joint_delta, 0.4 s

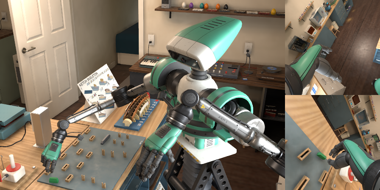R joints 43 45 -49 59 88 -45 -69, 584 -340 84, 22 -15 -96, 56 83 0, 10, tips 16 32 124, 21 58 126, 4 57 125, -10 40 66, -22 39 59. L joints 48 88 -13 128 83 -94 46, 370 335 486, -1 0 -100, -99 -16 1, 96, tips 15 12 123, 21 -106 124, 4 -106 125, -12 -107 122, -28 -104 102. Torso joints 444. Base. Camera 740 1032 1074, -39 -82 -42, -90 43 -1

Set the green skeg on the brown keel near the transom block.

R488476501472503515473524t500490500i502514500m502515500r500500500l500500499 L500500500501500500501500 B500500500
